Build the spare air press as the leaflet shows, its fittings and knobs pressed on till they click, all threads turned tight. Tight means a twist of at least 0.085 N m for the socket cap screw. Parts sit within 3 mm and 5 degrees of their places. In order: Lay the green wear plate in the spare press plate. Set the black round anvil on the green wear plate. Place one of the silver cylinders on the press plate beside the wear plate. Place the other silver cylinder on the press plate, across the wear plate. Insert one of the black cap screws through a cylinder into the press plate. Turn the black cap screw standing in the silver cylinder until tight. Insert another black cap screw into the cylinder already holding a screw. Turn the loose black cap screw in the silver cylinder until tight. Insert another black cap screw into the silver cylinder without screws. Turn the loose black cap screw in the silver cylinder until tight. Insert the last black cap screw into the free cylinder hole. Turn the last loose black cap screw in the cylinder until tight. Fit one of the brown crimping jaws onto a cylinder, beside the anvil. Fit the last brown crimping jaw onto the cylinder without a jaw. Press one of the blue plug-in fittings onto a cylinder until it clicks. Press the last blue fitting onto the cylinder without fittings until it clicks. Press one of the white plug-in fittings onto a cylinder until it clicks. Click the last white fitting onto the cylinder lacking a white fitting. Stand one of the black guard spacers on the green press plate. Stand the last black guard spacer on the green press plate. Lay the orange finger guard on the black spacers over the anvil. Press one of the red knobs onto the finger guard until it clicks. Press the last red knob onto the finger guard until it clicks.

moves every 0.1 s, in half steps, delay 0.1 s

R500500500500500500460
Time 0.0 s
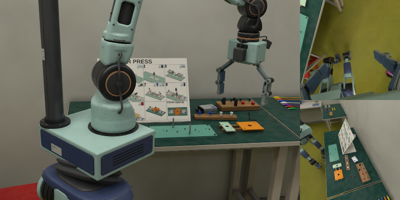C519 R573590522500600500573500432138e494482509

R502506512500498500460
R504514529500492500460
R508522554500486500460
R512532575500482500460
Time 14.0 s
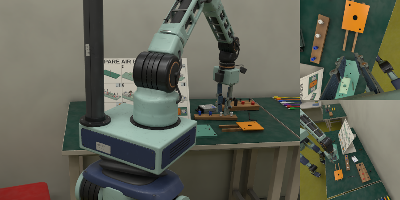C519 R583636626501600499560499420030e544511571

B527465536
B528464537
B528464538
B529463538
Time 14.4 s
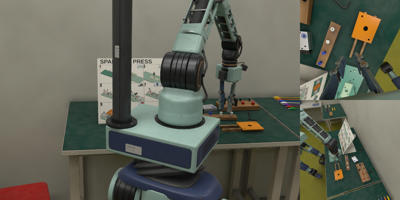C519 R588636635501600500568499426030e552511576

B530462539
B530462539
B530461540
B530461540
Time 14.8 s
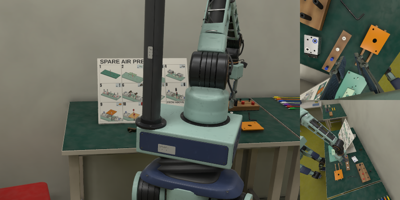C519 R591636647501600500576499435030e563511584

B529462539
B529463539
B529463539
B529464538
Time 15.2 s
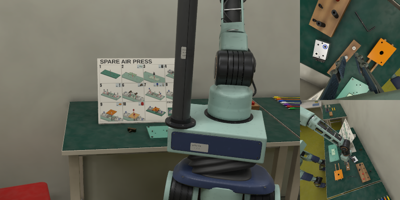C519 R594636659501600500583499445030e574511593

B528464536
B527465535
B525467534
B524468534
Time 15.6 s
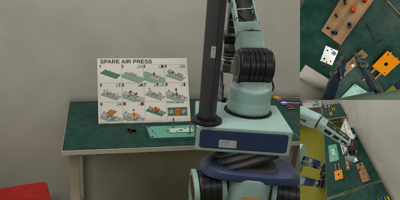C519 R595637671501600500589499454030e582511603

B524469532
B523471530
B520474527
B519475525
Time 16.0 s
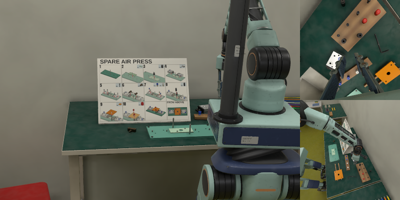C519 R595637681501600500593499463030e589511612

B517477523
B515479521
B513482519
B512484516
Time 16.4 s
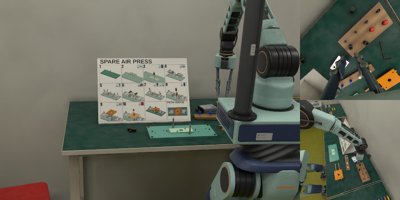C519 R594637688501600500595499470030e593511619

B510487514
B508489511
B506492508
B504494505
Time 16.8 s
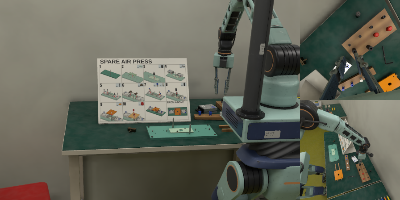C519 R593637693501600500597499475030e595511624

B502497503
hold
hold
hold
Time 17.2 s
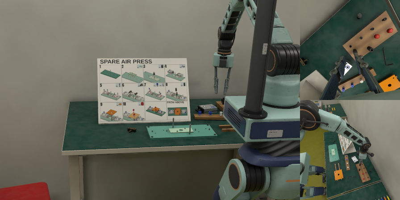C519 R593637694501600500597499476030e596511625

hold
R516500513500496500500
R533500529500490500500
R554500547500484500500
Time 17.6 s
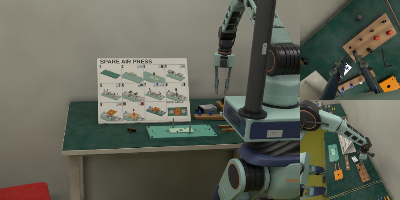C519 R595636696501600500597499478030e596512625

R566500556500480500500
R575500564499478502500
R579502566499478502500
R572510561502478501500
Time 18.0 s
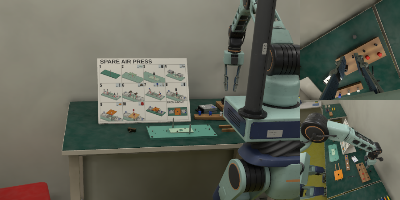C519 R610636709500600499600500493030e606520632

R562518554502480501500
R539530536
R515536515503496499500
R503524503
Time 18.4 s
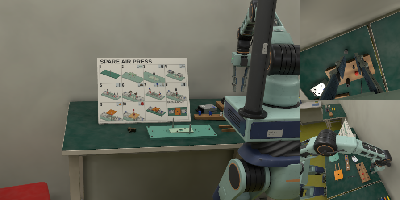C519 R621642718499600499600501504030e615533639

hold
R500500500500500500500
hold
hold
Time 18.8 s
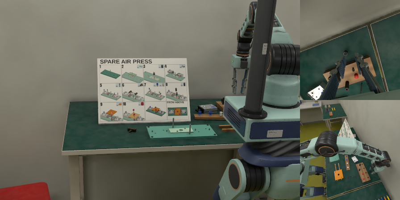C519 R621644718500600500600500505030e615535639

R501484498
R501470492500498500500
R502466470500490500500
R500476448500484500500
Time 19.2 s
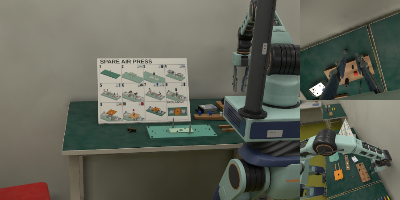C519 R621639717500600500600500507030e615532638

R501496442500482500500
R503518447498484499500
R502532468498490499500
R500530489
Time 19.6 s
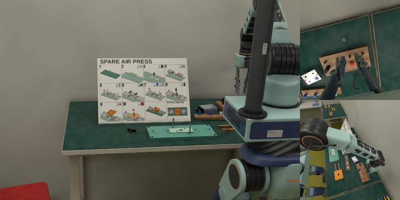C519 R622640705500600500598500519030e615521633

R499520497
R500506500
hold
hold
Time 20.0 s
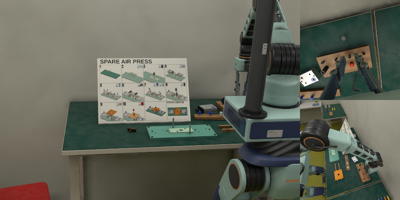C519 R622643705500600500598500519030e616522633

R499484502
R498470506
R491466527
R482476549
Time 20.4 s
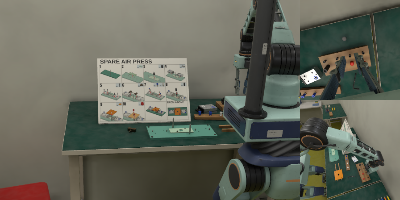C519 R621639706500600500598500519030e615520632

R480502559
R483524556
R491534542
R496528524
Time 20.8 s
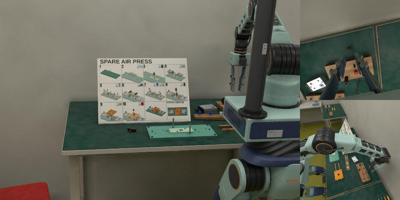C519 R617641718500600499598500519030e614531638

R501514509
R499504502
R500500500
hold
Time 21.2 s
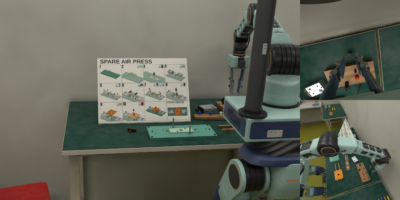C519 R617643720500600500598500519030e614537640

R500502500
R500514500
R500526500
R501534503
R502536501
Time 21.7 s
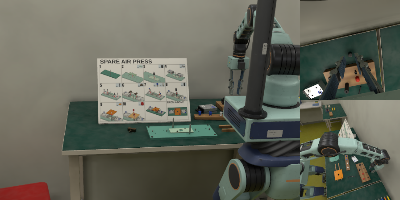C519 R617647720500600500598500519030e614540641

R500532500
R500526500
R500514500
hold
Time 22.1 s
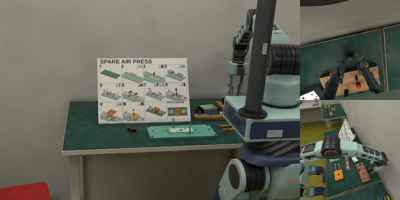C519 R617653720500600500598500519030e614543642

R500500500
R500500500500498500470
hold
R500500500
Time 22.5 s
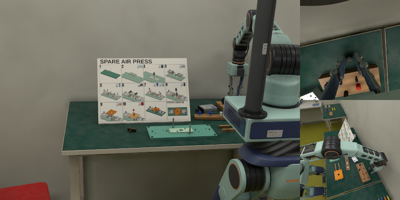C519 R617654720500600500598500520026e614543642

hold
hold
hold
hold
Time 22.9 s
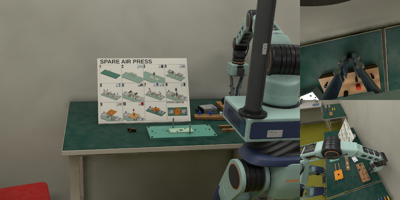C519 R617654720500600500598500520015e614543642

hold
R500478500
R499452497
R501424483
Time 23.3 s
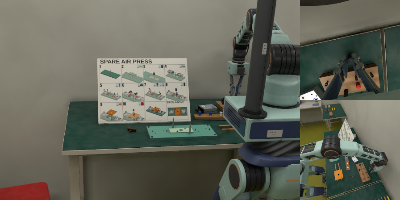C519 R617651720500600500598500520015e614542641

R497416460
R477432432
R451460410
R431484402
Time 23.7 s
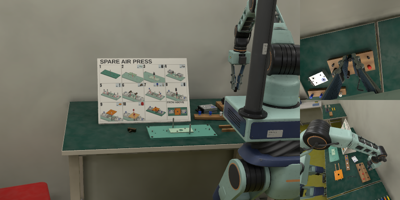C519 R614636709500600501598500520015e613523634

R424496403
R424502403
R422502402
R423500405
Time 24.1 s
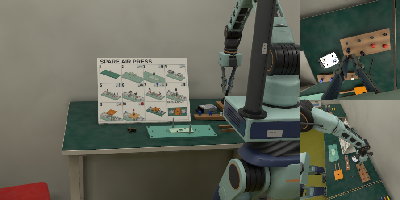C519 R597634687500600501598499520015e604507622

R422500402
R422500402
R421502404
R422502402
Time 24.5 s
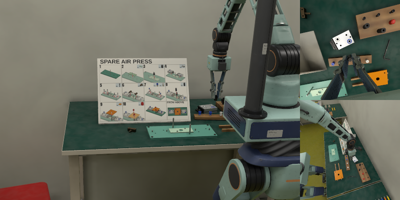C519 R580634666500600501598499520015e595498611

R424500403497500501500
R423500405
R423500405
R422500402
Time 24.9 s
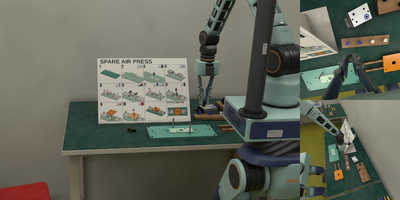C519 R563634644500600500598500520015e587492601

R423500405
R422502402497500501500
R426506408
R443530428
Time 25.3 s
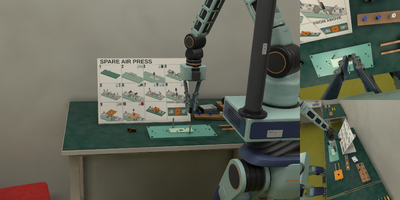C519 R546635623500600500598500520015e578490590

R463554454
R483558480
R495546496
R501526503
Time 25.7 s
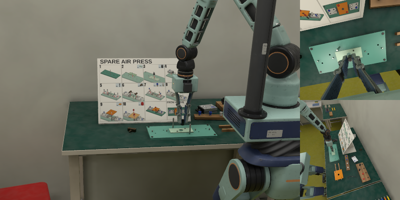C519 R539645614501600499598499520015e568495589

R501508503
hold
hold
R500500500
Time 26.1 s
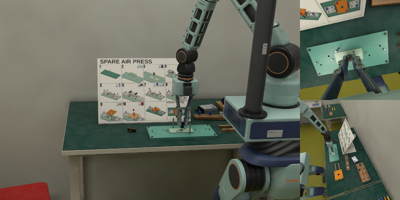C519 R540647615500600499598500520015e567497591

R496502498
R493506497
R494508498
R498510499
R500510500
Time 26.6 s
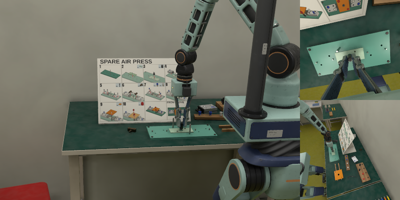C519 R539648614500600499598500520015e565498591

R500510500
R500510500
R500510500
R500508500
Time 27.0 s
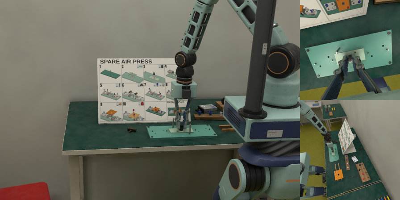C519 R539651614500600499598500520015e564499592

R500500500
hold
hold
hold
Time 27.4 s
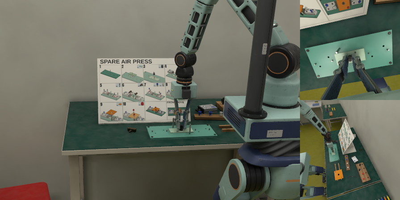C519 R538651614500600499598500520015e564499592

hold
hold
R501500498501500498510
hold
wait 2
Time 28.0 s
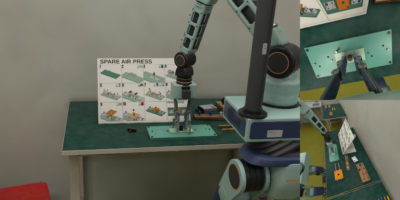C519 R539651614501600500598499520025e563499591

R499492502
R500474500
R504452506500496500500
R517434520500484500500
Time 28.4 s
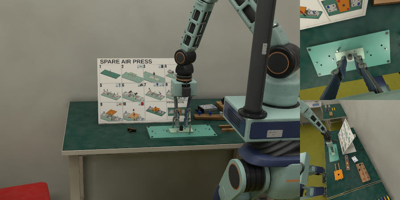C519 R539645614501600500598499521025e567496589

R534438543500468500540
R556466569500448500540
R568492587500434500540
R573500594498430499533
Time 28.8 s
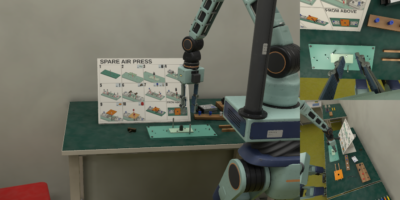C519 R548637626500600500587500549044e577491591

R574500592500428500500
R573500589500428500500
R574500592501428498500
R574500592501428498500
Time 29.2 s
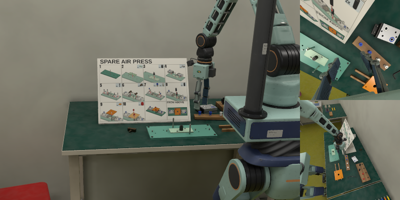C519 R566637648500600499543501590070e595494607

R568500596502426501500
R556500604502426501500
R538502605503430499500
R522508603501434498500
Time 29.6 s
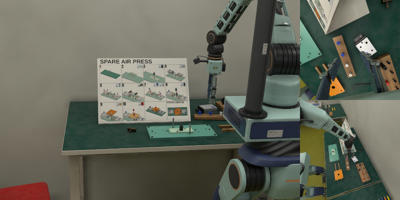C519 R577637667500600499496501600070e606500616

R513518583501448498500
R505532545502472501500
R498532514502490501500
R499518502
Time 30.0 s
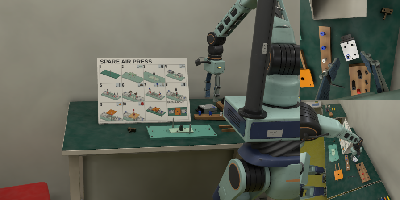C519 R579642682500600499465501594070e612511626

hold
R499500497502500501500
R498500499
hold
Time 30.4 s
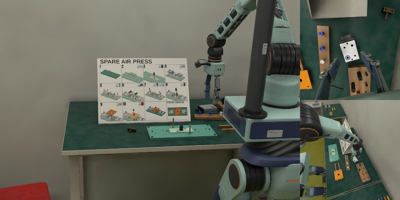C519 R579643682500600500464500593070e611512627

R500494500
R500480500
R496472500
R484484497500498500500
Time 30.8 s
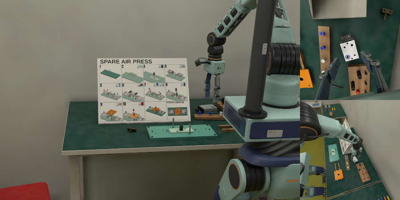C519 R579640682500600500464500593070e612511626

R478502495500496500500
R486518496
R498524499
R502516501
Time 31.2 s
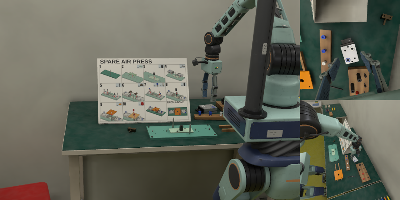C519 R576642681500600500463500593070e610511626

hold
hold
hold
R500514500
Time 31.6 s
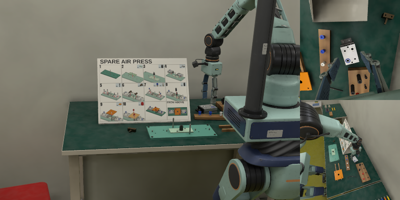C519 R576643681500600500463500593070e610512627

R500530500
R500538500
R500538500
R498534499
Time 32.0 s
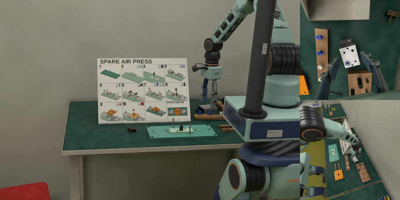C519 R576649682500600500463500593070e609515629

R500528500
R500514500
R500504500
hold
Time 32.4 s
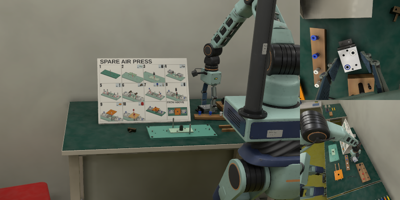C519 R576654681500600500463500593070e608518631

R500500500500500500472
hold
hold
hold
hold
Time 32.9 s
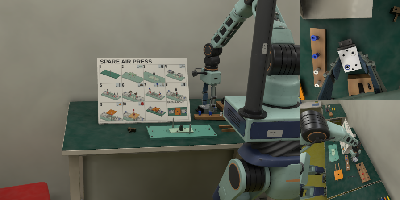C519 R576654681500600500463500593054e608518631

hold
hold
hold
R500480500
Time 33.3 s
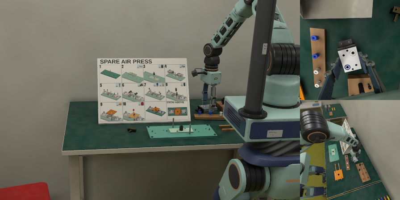C519 R576654681500600500463500593053e608518631

R500456500
R502430496
R506418485
R519430460
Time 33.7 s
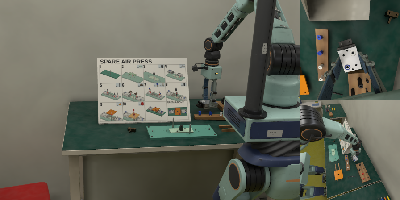C519 R576645681500600500463500593053e609513628

R530452433
R527478414498502499500
R513494406498504499500
R490500405498508499500
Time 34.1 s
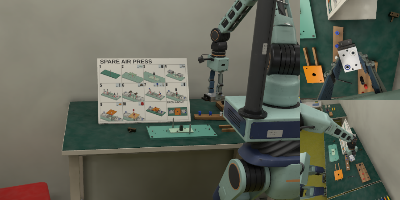C519 R581634668500600501463499593053e613500616

R471500408498510499500
R460500409498512499500
R455500410498514499500
R455498412498514499500
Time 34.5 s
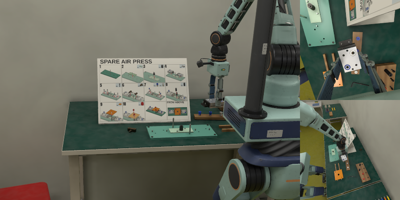C519 R576634647500600501470499596053e608492607

R455498412498512499500
R453500411499512502500
R456506414499512502500
R468530437498510499500
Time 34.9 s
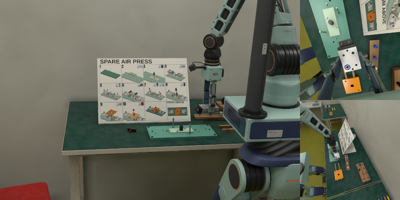C519 R566634627500600501480499598053e599487598

R479552461498506499500
R491556481
R498540495
R500520500
